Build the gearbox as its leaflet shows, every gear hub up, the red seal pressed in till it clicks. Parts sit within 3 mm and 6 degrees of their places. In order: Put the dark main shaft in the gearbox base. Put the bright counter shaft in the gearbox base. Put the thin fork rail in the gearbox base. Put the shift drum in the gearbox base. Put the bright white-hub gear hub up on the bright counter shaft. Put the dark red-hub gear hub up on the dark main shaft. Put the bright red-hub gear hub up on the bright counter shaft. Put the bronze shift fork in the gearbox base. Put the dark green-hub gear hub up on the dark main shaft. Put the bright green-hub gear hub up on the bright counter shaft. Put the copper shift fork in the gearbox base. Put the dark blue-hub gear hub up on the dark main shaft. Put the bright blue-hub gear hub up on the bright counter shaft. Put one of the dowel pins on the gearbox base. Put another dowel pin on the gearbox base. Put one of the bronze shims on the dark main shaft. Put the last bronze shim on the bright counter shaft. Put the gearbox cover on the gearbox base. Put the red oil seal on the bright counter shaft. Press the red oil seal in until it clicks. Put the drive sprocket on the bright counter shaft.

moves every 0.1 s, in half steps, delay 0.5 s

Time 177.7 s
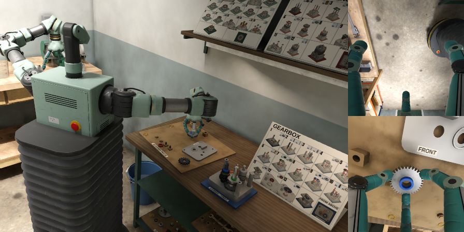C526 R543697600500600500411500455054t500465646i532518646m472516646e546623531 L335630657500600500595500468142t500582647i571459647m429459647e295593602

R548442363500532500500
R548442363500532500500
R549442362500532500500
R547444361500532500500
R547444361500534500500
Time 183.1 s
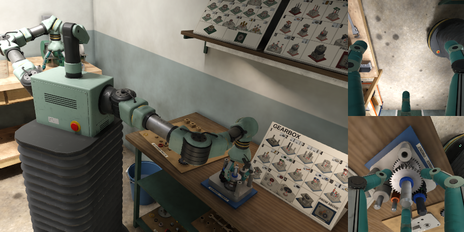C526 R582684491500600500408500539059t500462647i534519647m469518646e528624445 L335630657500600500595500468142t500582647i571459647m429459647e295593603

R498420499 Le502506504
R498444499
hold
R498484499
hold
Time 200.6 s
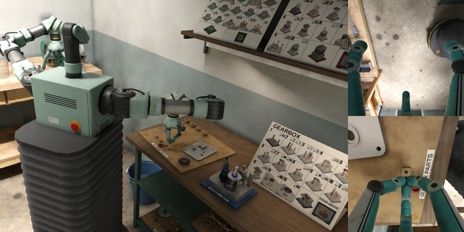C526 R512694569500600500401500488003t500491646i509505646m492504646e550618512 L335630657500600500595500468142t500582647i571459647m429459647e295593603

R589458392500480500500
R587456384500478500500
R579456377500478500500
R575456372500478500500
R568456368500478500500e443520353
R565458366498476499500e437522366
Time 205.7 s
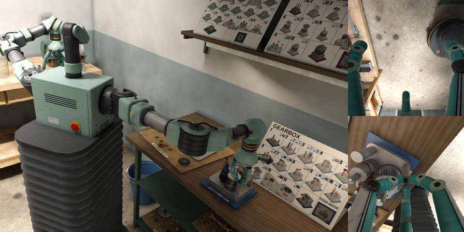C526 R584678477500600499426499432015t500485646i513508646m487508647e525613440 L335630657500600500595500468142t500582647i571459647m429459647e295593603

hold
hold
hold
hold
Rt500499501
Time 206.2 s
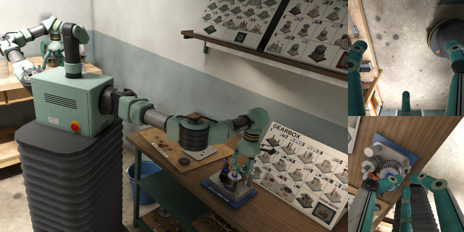C526 R584666478500600500426500432017t500484646i514508646m485508647e525608440 L335630657500600500595500468142t500582647i571459647m429459647e295593603

Rt500490504i508505503m492505503
Rt500469507i526515506m474515506
Rt500449503i545526503m456526503
Rt500449497i547527497m453527497
Rt500464494i534520494m466520494
Rt500481495
hold
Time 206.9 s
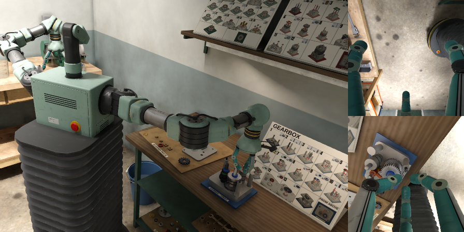C526 R584663478500600499426499432021t500481648i516509647m484509647e525607441 L335630657500600500595500468142t500582647i571459647m429459647e295593603

hold
R485496526t500505499i497498499m503498499
R471498557t500513500i490494500m510494500
R454498594i490494500
R444498615t500510500i490494500m509495500e526518527
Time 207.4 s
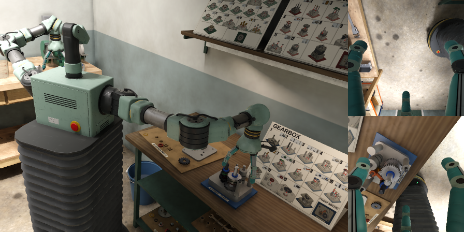C526 R584663478500600499426499432142t500419648i569540648m431540648e525607441 L335630657500600500595500468142t500582647i571459647m429459647e295593603

R437500630t500507499i491495499m509495499
R433502637t500506499i491495499m509495499
R433508637t500505500i490494500m509495500
R433512637t500506500i489494500m510494500
R433516637t500508500i489493500m510494500
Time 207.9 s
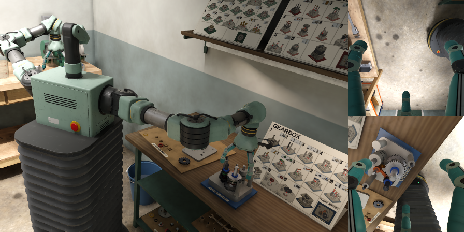C526 R581664484500600499426499432128t500428647i562536647m438536647e526607442 L335630656500600500595500468142t500582647i571459647m429459647e295593603

R433518637t500508500i489494499m510494500
R433522637t500509500i489494494m510494496
R433524637t500508500i490494490m510494492
R434526635t500508500i489493488m511494489
R434528635t500511496i490494492m511494490
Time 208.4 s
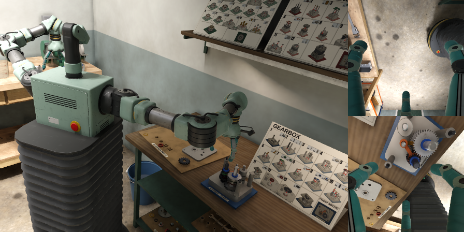C526 R570665510500600499426499432100t500438647i548528646m451528647e533610450 L335630657500600500595500468142t500582647i571459647m429459647e295593603

R434530635t500512492i496498495m509495493
R434530635t500512490i497499499m503498497
R434530635503500499500t500513490i498499500m502499499e529518636
R434532635t500508497i497498499m503498498e522514640
R434530635t500500503i494496497m507496497e511516643
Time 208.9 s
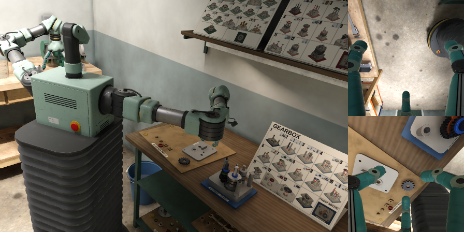C526 R559669533500600499426499432068t500450646i532518639m466520641e543613468 L335630657500600500595500468142t500582647i571459647m429459647e295593603

R434530635t500496502i500500499m501500500e503516648
R434530635t500500496i501501501e494524649
R434532635t500504495e485526649
R434530635e475528650
R434532635t500503499m499500500e466524645
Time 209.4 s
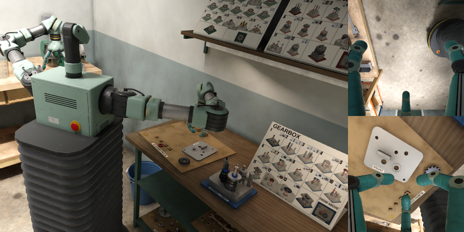C526 R546676562500600499426500432041t500470635i524514633m476514633e550617492 L335630657500600500595500468142t500582647i571459647m429459647e295593603

R435532634
R435530634
R435532634
R435532634
R438532629
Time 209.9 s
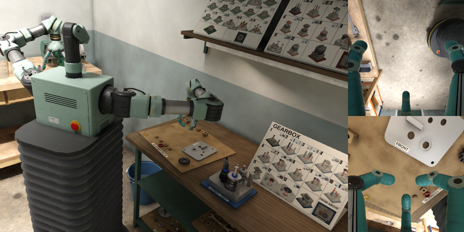C526 R534682588500600500426500432040t500471633i523514633m477514633e549621520 L335630657500600500595500468142t500582647i571459647m429459647e295593603

R441534621
R449536602
R460536581
R475528550
hold
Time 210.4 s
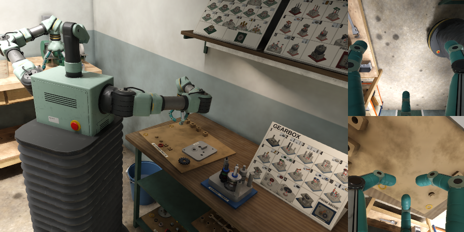C526 R522688615500600500426500432039t500472633i523514633m476514632e539625546 L335630657500600500595500468142t500582647i571459647m429459647e295593603

hold
hold
hold
hold
R501516498
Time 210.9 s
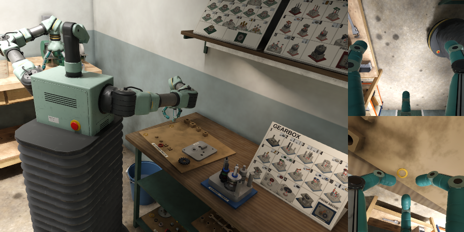C526 R513695634500600499426500432039t500472633i523514633m476514632e526629565 L335630657500600500595500468142t500582647i571459647m429459647e294593602

R503532499
R503548499
R503552499
R501552498
R502546497
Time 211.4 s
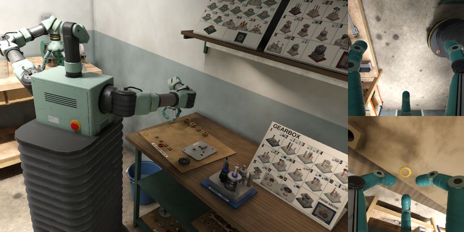C526 R512696635500600500426500432039t500472633i523514633m476514632e525630566 L335630657500600500595500468142t500582647i571459647m429459647e294593602

R501530498
R502516497
hold
Ri501500500
hold
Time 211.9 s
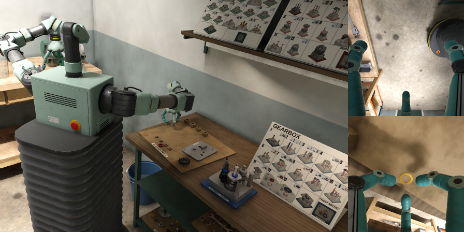C526 R513705636500600500426500432039t500472633i523514633m476514632e523634566 L335630657500600500595500468142t500582647i571459647m429459647e294593602

hold
Rt500505500i497498500m504498500
hold
R500502496
Rt500503501i497498501m503498501
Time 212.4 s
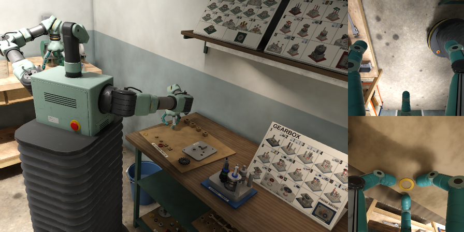C526 R513708636500600500426500432039t500472633i523514632m476514632e522636566 L335630657500600500595500468142t500582647i571459647m429459647e294593603

Ri497498501m503498501
Rt500502501i497498501m503498501
Rt500503500i496498500m504498500
Rt500504500i496498500m504498500
Rt500504500i496498500m504498500
Rt500499500i499500500m500499500
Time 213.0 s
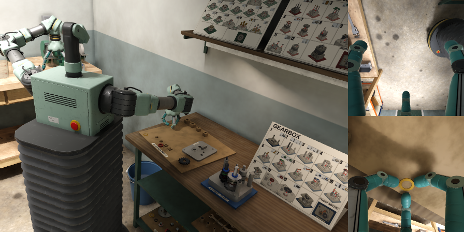C526 R513708636500600500426501432030t500477632i520512632m480512632e522636566 L335630657500600500595500468142t500582647i571459647m429459647e295593603

Rt500501498i497498497m503498497
Rt500502498i495497497m505497497
R500500496
R500494496i496498498m504498498
R500488496
R502478497
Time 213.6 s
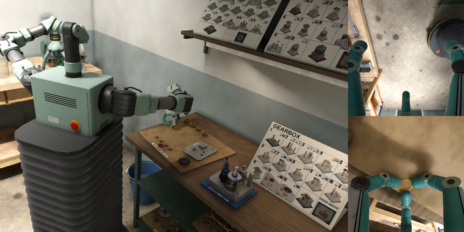C526 R513708636500600501426501432022t500481633i516510633m484509633e522636566 L335630657500600500595500468142t500582647i571459647m429459647e295593603

R501468498
R501462498
R499466497
R500476496
hold
hold
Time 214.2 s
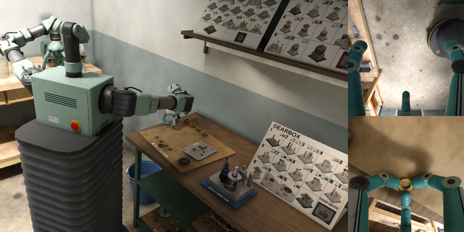C526 R513707636500600500426500432022t500480632i516509632m484509632e522636566 L335630657500600500595500468142t500582647i571459647m429459647e295593603

hold
hold
hold
R513490470
R526482441
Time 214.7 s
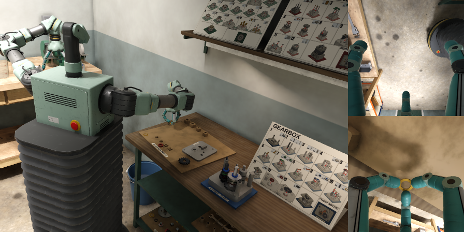C526 R513702636500600500426500432022t500480632i516509632m484509632e523633566 L335630657500600500595500468142t500582647i571459647m429459647e294593602

R543472407
R553466383
R558462369499502502500
R559462363499502502500
R560460362
R560460362
R560460362
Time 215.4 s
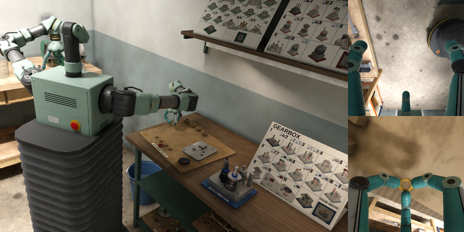C526 R515700629501600500426501432022t500480632i516509632m484509632e529632560 L335630657500600500595500468142t500582647i571459647m429459647e294593603

R560460359
R561460360
R561460360500502500500
R560460362
R559460361
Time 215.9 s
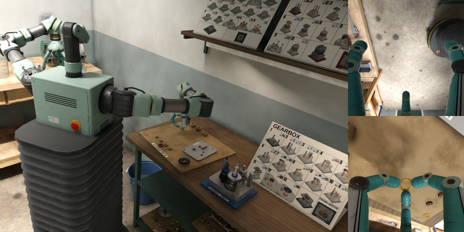C526 R527693605500600501426501433022t500480632i516509632m484509632e544627536 L335630657500600500595500468142t500582647i571459647m429459647e295593603

R559460363
R559460363
R559460363
R559460361497502501500
R559460361
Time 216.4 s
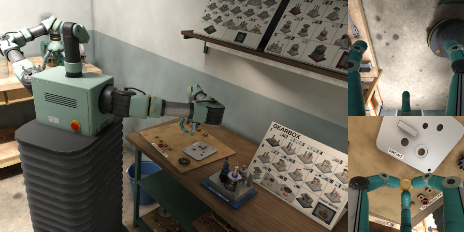C526 R538686579500600501425501433022t500480632i516509632m484509632e550621509 L335630657500600500595500468142t500582647i571459647m429459647e295593603

R559460361e460482382
R560460362500502500500e455482388
R560460362e450484392
R560460362e448482400
R560462362
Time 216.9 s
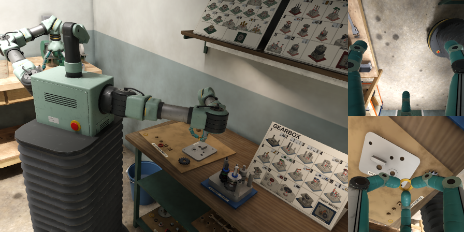C526 R549680555500600501425501433022t500480632i516509632m484509632e548615482 L335630657500600500595500468142t500582647i571459647m429459647e295593603

R559462363
R557466367
R547480384
R538496408
R523504441
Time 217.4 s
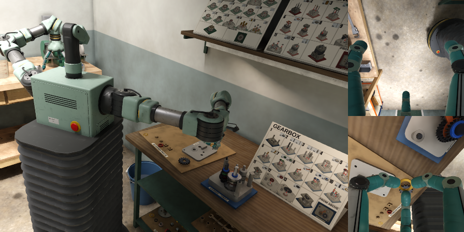C526 R561672527500600501424500434022t500480632i516509632m484509632e539612459 L335630657500600500595500468142t500582647i571459647m429459647e295593603

R512504468
hold
hold
hold
hold
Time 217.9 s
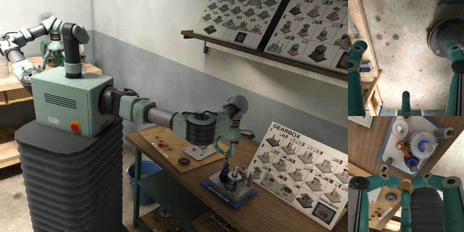C526 R572667503500600501424500435022t500480632i516509632m484509632e530607447 L335630657500600500595500468142t500582647i571459647m429459647e295593603

R498514499e503514502
R498530499
R500538500
R498538499
R498534499
R498530499
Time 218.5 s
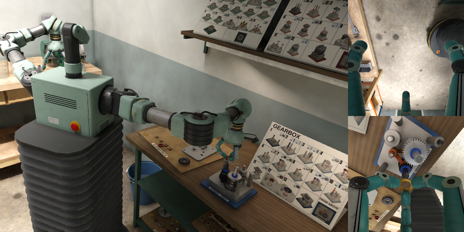C526 R574668499500600500424500435022t500480632i516509632m484509632e529607445 L335630657500600500595500468142t500582647i571459647m429459647e295593603

R498532499
R498536499
R499536497
R499532497
R499522497
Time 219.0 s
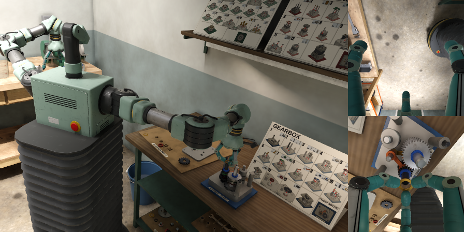C526 R574675499500600500424500435022t500480632i516509632m484509632e529610445 L335630657500600500595500468142t500582647i571459647m429459647e295593603

R498512499
hold
hold
hold
Rt500502499
